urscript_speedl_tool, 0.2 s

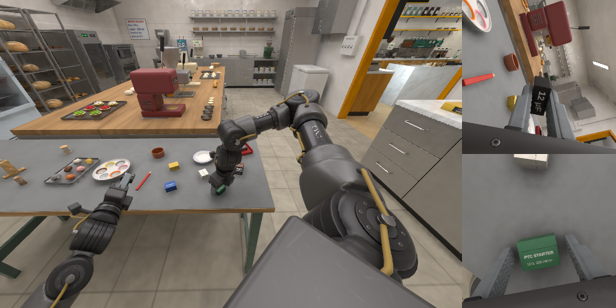R -50 521 467, -20 97 16, 63 0 78, 67. L -379 413 411, -12 0 99, 50 -87 6, 19. Camera 1392, 0 59 81, 100 0 0

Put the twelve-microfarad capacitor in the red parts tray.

speedl(in_tool([0.062, -0.016, -0.138, 0.03, 0.04, 0.12]), a=5) # right
rq_move(99) # right
speedl(in_tool([0.000, 0.000, 0.000, 0.00, 0.00, 0.00]), a=5) # left
rq_move(255) # left
